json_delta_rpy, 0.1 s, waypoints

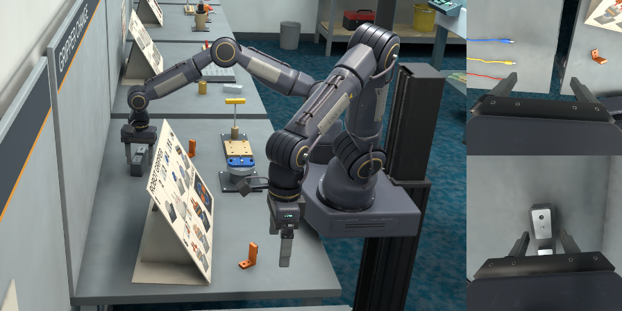R 643 -258 31, 0 0 -100, 99 -17 0, 62. L 321 502 207, 0 0 -100, 0 -100 0, 110. Base. Camera 566 1534 921, -12 -89 -43, -99 11 5

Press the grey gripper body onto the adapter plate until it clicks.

{"right": {"position": {"x": 0.5, "y": 0.0, "z": -0.2}, "rotation": {"roll": 0.3, "pitch": -0.5, "yaw": 0.0}, "grip": 0.00}, "left": {"position": {"x": 0.0, "y": -0.2, "z": 0.1}, "rotation": {"roll": 0.0, "pitch": -0.1, "yaw": 0.0}}, "base": {"forward": 0.8, "left": 0.0, "turn_left": 0.0}}
